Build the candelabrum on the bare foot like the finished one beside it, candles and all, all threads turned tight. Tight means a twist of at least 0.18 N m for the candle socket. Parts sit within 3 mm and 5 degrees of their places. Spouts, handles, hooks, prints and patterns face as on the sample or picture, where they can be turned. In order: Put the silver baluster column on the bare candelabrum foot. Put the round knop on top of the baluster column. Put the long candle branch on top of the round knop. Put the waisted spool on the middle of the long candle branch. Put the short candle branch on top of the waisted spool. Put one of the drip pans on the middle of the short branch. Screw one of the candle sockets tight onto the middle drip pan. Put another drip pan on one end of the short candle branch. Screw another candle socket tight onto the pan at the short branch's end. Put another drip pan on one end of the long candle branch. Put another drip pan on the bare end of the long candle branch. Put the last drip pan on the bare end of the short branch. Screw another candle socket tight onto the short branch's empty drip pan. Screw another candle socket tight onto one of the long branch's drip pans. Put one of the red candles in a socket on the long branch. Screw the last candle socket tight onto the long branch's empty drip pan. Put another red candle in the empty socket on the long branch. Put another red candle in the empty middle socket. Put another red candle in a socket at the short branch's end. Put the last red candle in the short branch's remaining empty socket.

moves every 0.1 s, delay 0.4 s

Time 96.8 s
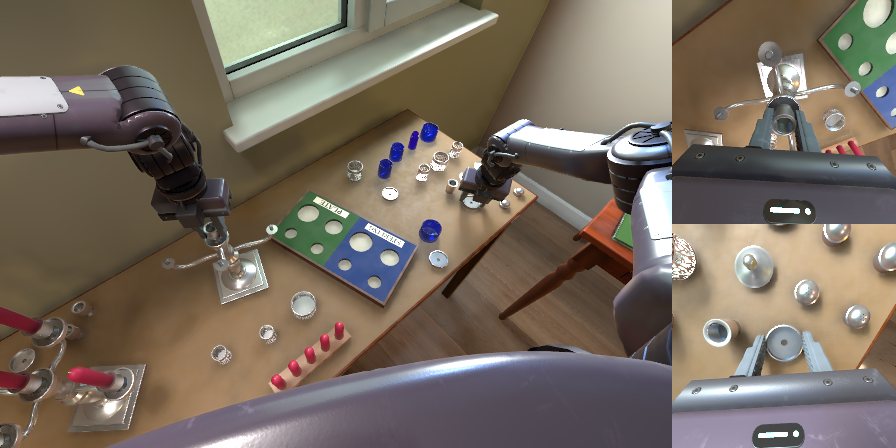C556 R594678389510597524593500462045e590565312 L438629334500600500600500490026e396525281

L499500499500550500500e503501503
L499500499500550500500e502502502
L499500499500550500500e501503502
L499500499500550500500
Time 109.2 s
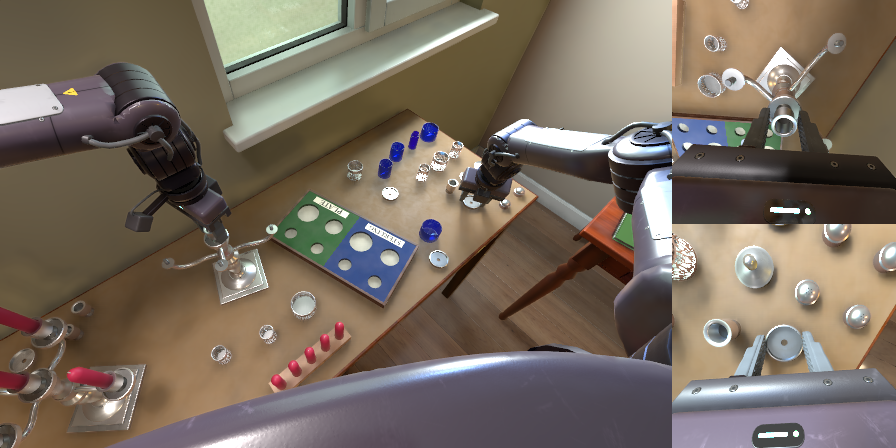C556 R594678389510597524593500462045e590565312 L438630333500600500407500537035e392534281

hold
hold
L500500498500501500465
hold
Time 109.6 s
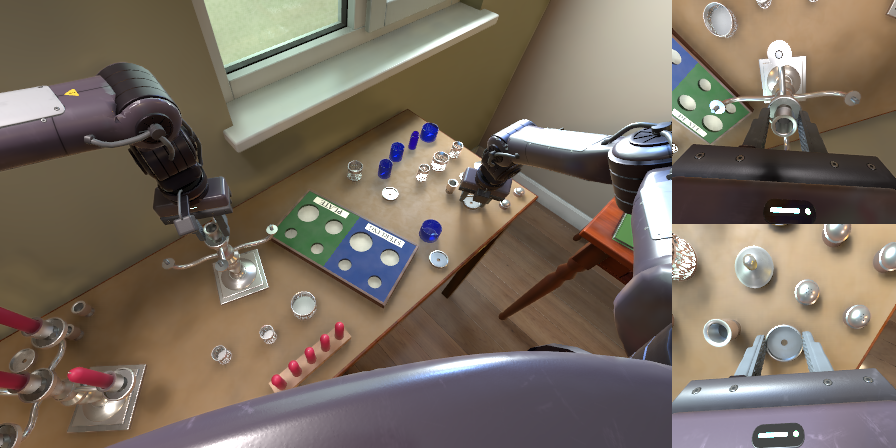C556 R594678389510597524593500462045e590565312 L438630334500600500405500470035e391537281

hold
hold
hold
hold
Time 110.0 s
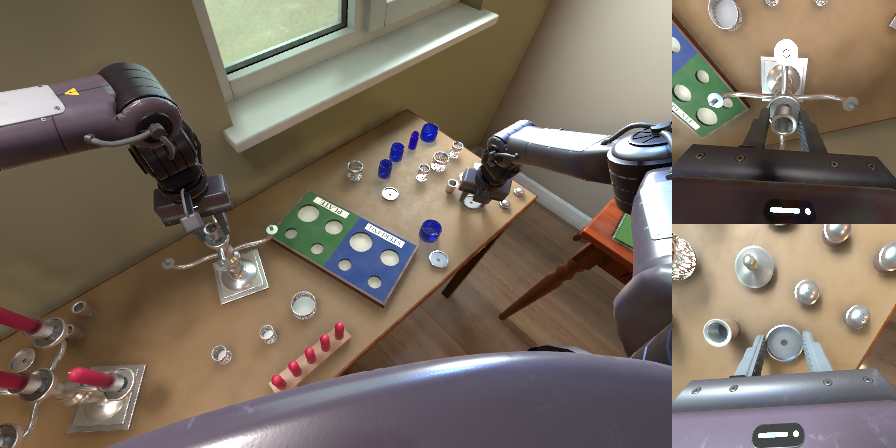C556 R594678389510597524593500462045e590565312 L438630333499600500405499469035e391537281

L499499499500512500500
L499499499500534500500
L499499499500549500500e505490502
L499499499500554500500
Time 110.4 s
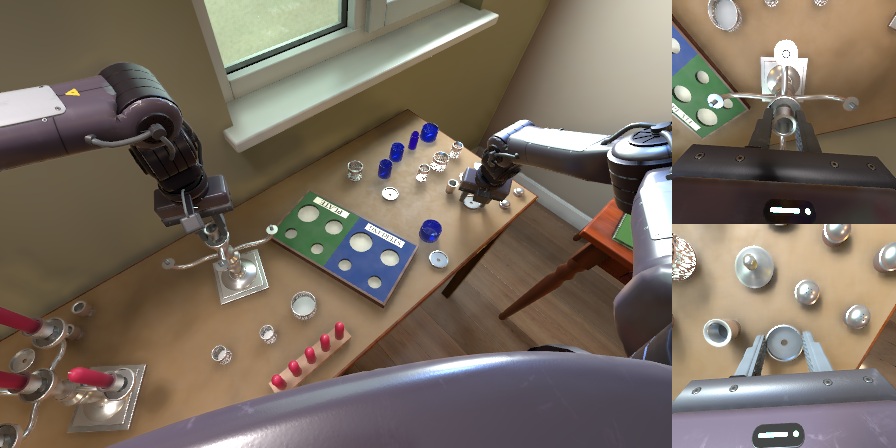C556 R594678389510597524593500462045e590565312 L438630333499600500405499469026e391537281

L499499499500555500500
L499499499500555500500e507488502
L499499499500554500500
L499499499500554500500
